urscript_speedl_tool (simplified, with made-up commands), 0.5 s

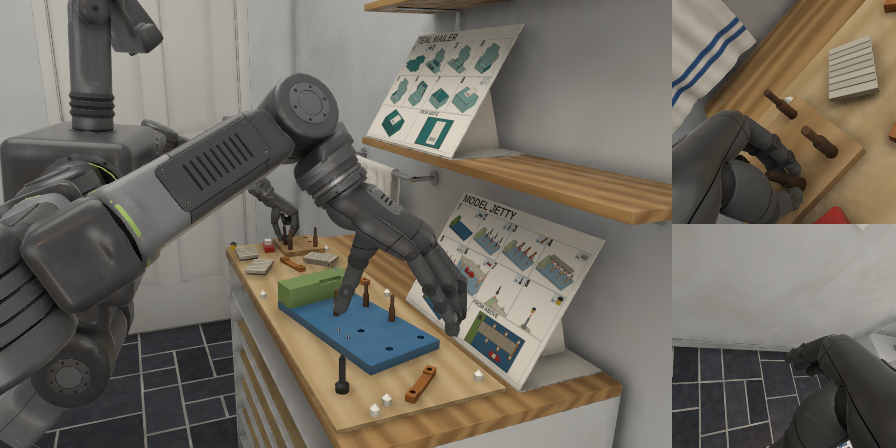R 63 241 518, 0 100 0, 97 0 -25, 96, tips 15 -12 123, 21 106 124, 4 106 125, -13 107 122, -28 104 102. L -155 492 1584, 0 100 0, -99 0 -11, 8, tips 15 -32 125, 24 -55 126, 7 -54 126, -10 -41 66, -21 -39 60. Base. Camera 1295, 0 27 96, 100 0 0

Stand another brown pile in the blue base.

right: speedl(in_tool([0.000, 0.000, 0.000, 0.00, 0.00, 0.00]), a=5)
right: rq_move(0)
right: set_thumb([0.000, 0.000, 0.000])
right: set_index([0.000, 0.000, 0.000])
right: set_middle([0.000, 0.000, 0.000])
right: set_ring([0.000, 0.000, 0.000])
right: set_little([0.000, 0.000, 0.000])
left: speedl(in_tool([0.000, 0.001, -0.056, 0.00, 0.00, 0.00]), a=5)
left: rq_move(255)
left: set_thumb([0.003, -0.016, -0.006])
left: set_index([-0.003, 0.003, -0.005])
left: set_middle([-0.002, 0.004, -0.007])
left: set_ring([0.000, 0.000, -0.007])
left: set_little([0.001, 0.000, -0.008])
set_base([0.000, 0.000, 0.000])
